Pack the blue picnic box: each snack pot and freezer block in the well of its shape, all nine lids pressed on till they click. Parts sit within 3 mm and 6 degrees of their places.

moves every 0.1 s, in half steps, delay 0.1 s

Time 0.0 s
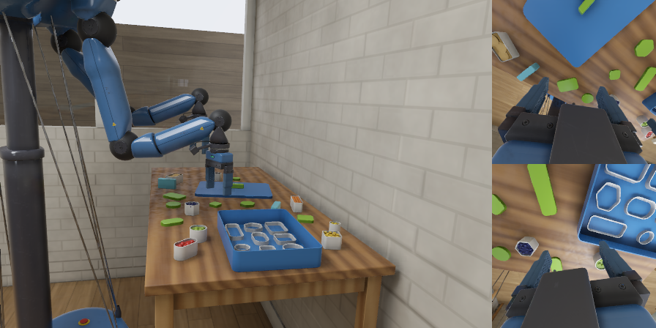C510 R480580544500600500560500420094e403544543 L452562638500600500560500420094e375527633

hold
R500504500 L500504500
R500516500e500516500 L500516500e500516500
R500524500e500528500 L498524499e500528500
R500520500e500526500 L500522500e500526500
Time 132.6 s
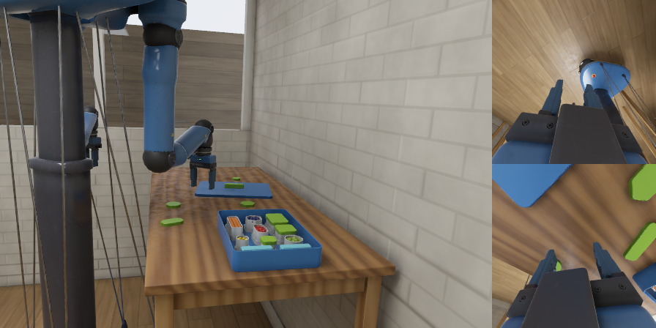C510 R455593600501600500590499456072e433550523 L326586658500600500589500455042e339551583

R406518471501508503500
R422530474501506503500
R441538480499506502500
R465538489
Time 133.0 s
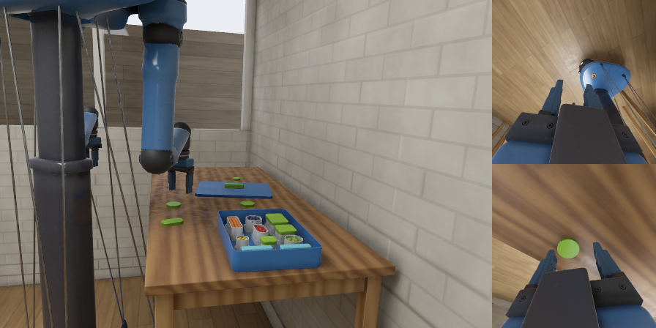C510 R436597594501600500587499451072e436549515 L326586658500600500589500455042e339551583

R485532495
R494520499502500501500
R497510501
hold
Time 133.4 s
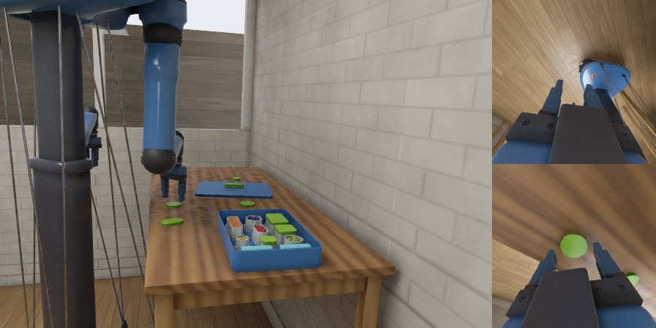C510 R433603593500600500586500450072e437548513 L326586658500600500589500455042e339551583

hold
hold
R502514501
R502528501499502502500
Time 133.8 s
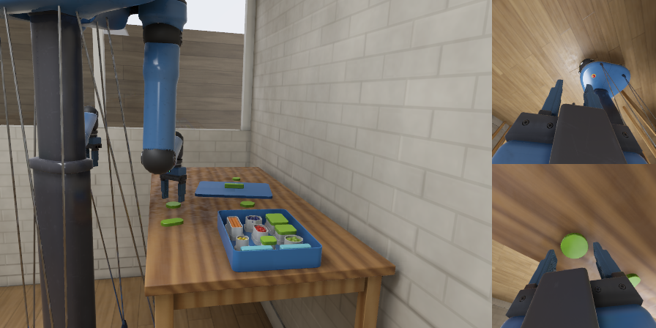C510 R433605593500600500586500450072e437548513 L326586658500600500589500455042e339551583

R501528498
R500520500500500500500
R500510500
hold
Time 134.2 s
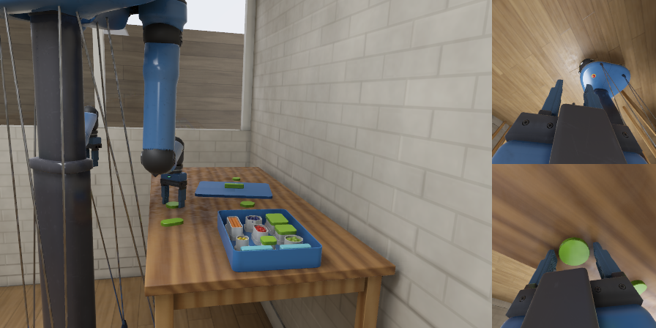C510 R433609593500600500586500449072e437548514 L326586658500600500589500455042e339551583

hold
R500500500500500500460
R500500500500500500460
R500498500500500500460
hold
R500500500500500500460
R500500500500500500490
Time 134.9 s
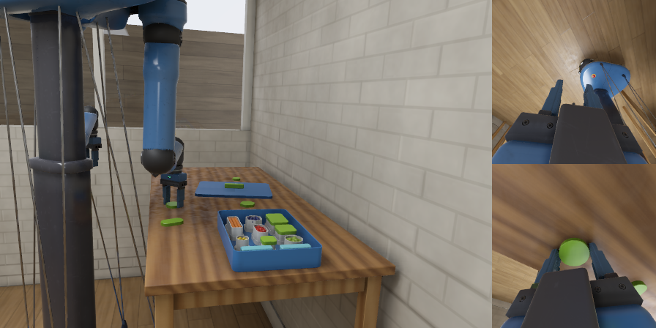C510 R433609593500600500586500449056e437548514 L326586658500600500589500455042e339551583

R500500500500500500490
R500500500500500500490
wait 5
R504474500
R512446503
R532432508
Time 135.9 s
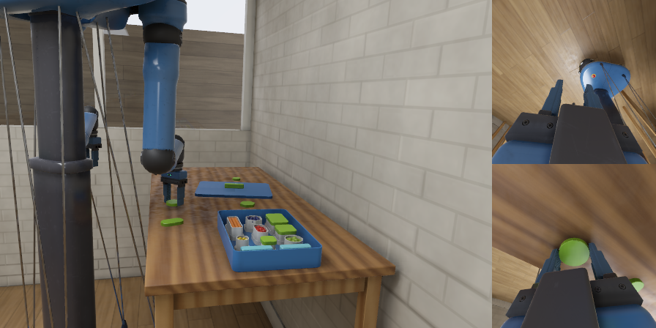C510 R434603594499600500586500449056e437548514 L326586658500600500589500455042e339551583

R557432514
R579448520
R594466524
R602482526
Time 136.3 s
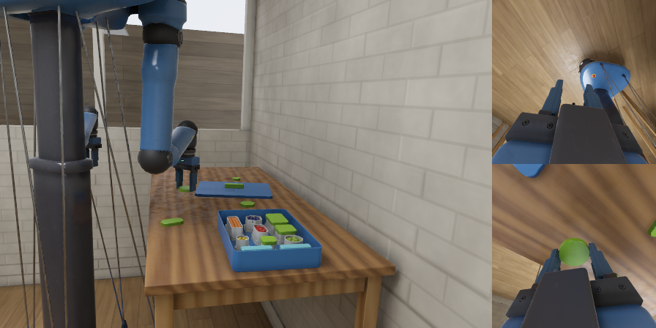C510 R450592598499600500586501449056e433550522 L326586658500600500589500455042e339551583

R607494526499502497500
R607500526
R607500526
R607500519
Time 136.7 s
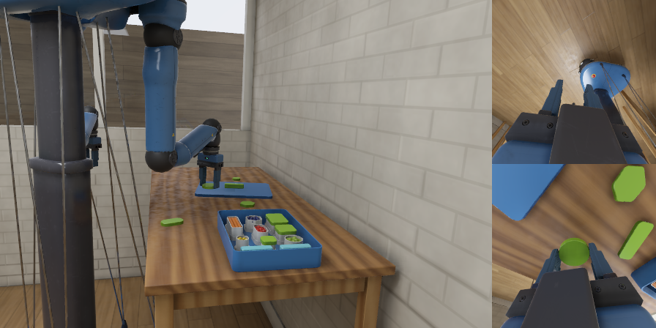C510 R473591604499600500586501448056e437551535 L326586658500600500589500455042e339551583

R610500509
R608500493
R605500477501502498500
R598500458
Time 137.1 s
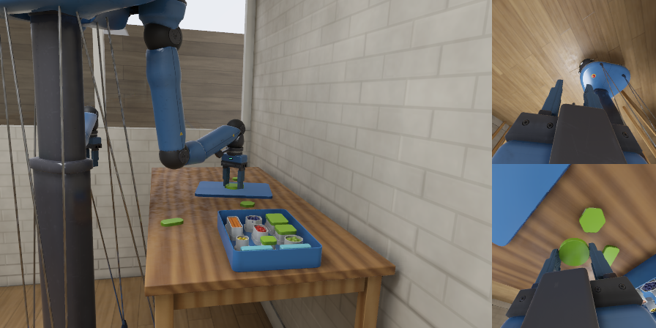C510 R496591603499600500585501448056e445550544 L326586659500600500589500455042e339551583

R590500440
R577500425
R566502416
R555502406498502499500
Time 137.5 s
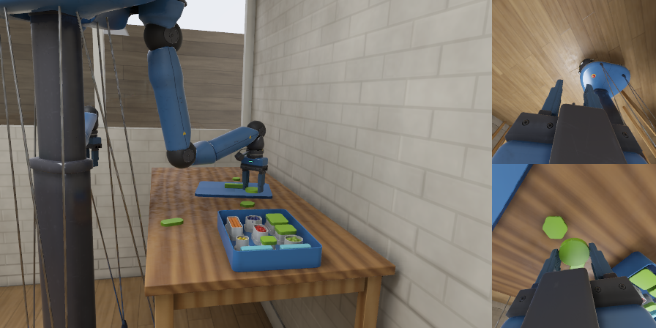C510 R514591588499600501585501448056e449549543 L326586658500600500589500455042e339551583

R547500400
R539500397
R533502396
R527502394498502499500
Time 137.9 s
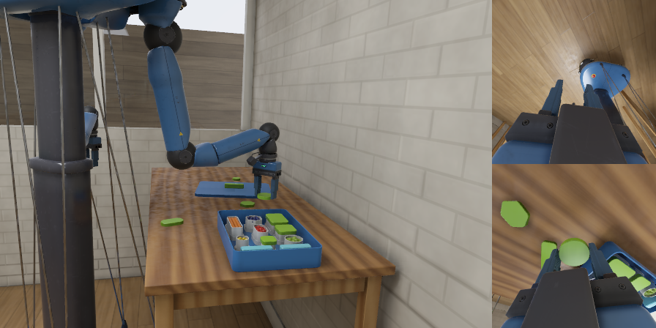C510 R523591566500600501585501447056e450549539 L326586658500600500589500455042e339551583

R524502392
R519502393
R519500393
R519500393
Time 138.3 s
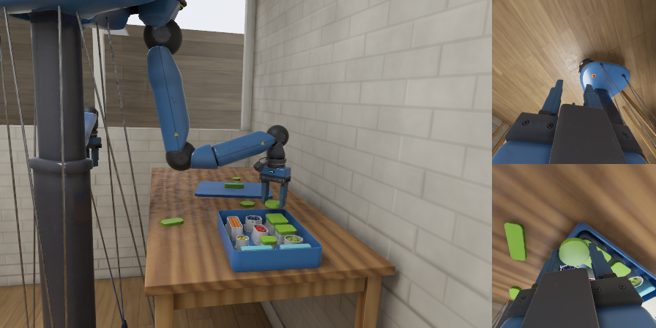C510 R528591542500600501584500446056e450550535 L326586658500600500589500455042e339551583

R519502393498502499500
R519502393
R520500391
R519502393
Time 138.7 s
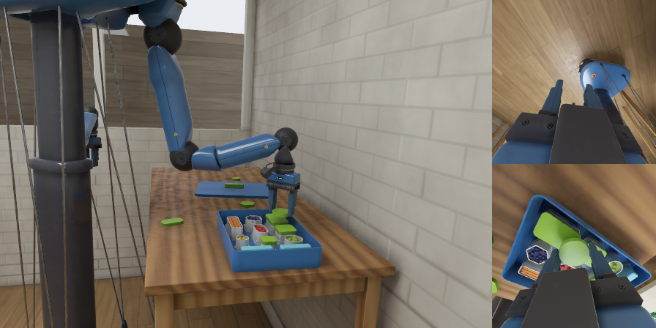C510 R533591519500600501584500445056e455549531 L326586658500600500589500455042e339551583

R520502397
R518504405
R515506417500502500500
R510508439
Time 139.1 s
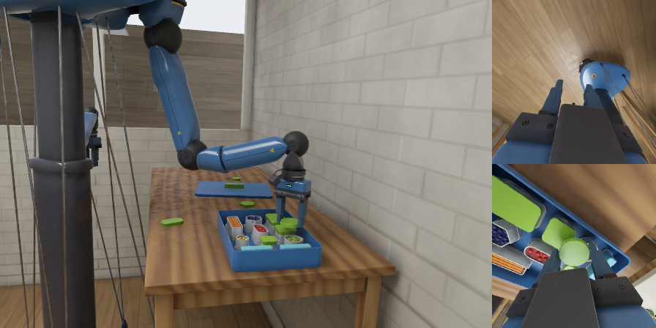C510 R537592498500600501583501445056e462546525 L326586658500600500589500455042e339551583

R506508461
R504508482
R502506495
R500506500
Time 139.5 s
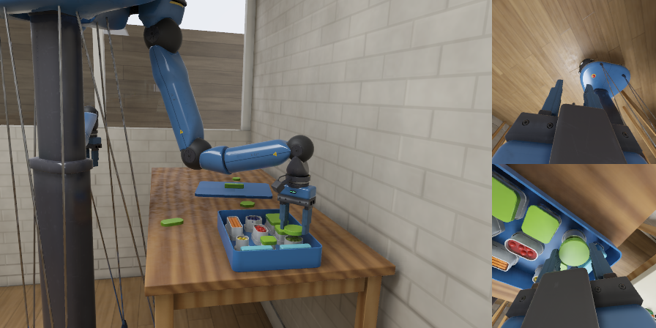C510 R538594493500600501583500445056e464545523 L326586658500600500589500455042e339551583

hold
hold
R500500500
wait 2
R500514500
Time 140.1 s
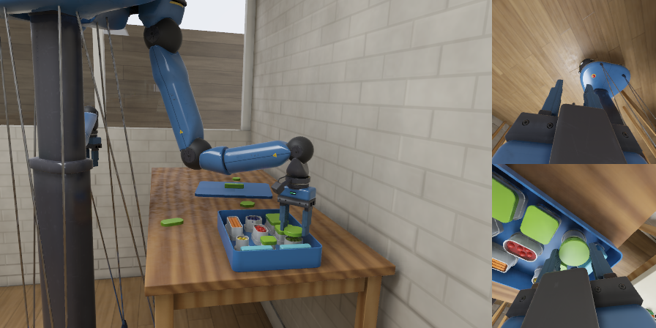C510 R538594493500600501583500445056e464545523 L326586658500600500589500455042e339551583

R500528500497500501500
R500528500
R500522500
R500520500
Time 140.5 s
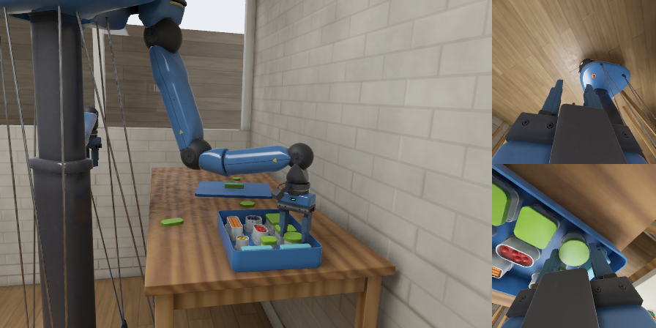C510 R538600493500600499583500445056e464546523 L326586658500600500589500455042e339551583

R497518501
hold
R500516500
hold
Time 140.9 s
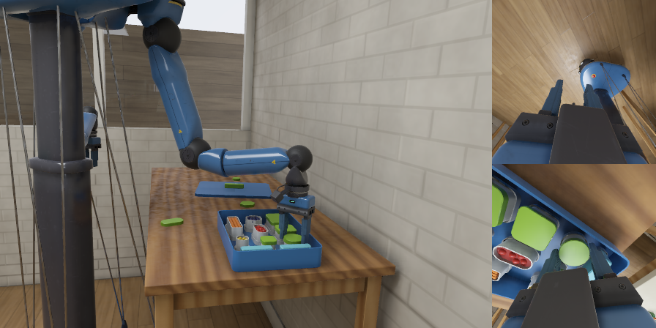C510 R538600493500600499583500445056e464545523 L325586659500600500589500455042e339551583

hold
R500508500
R500502500500500500510
R500502500500500500508
hold
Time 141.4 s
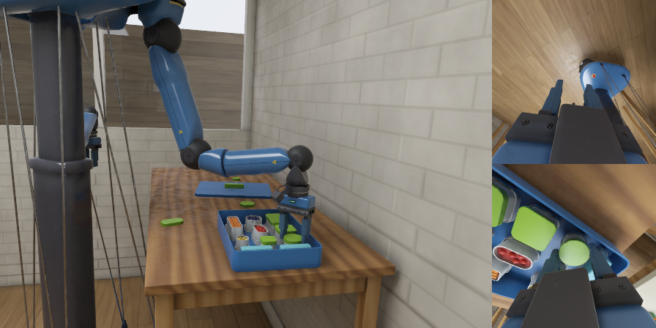C510 R538600493500600500583500445056e464546523 L326586658500600500589500455042e339551583

hold
R497494501
R498472505
R496452514500498500506
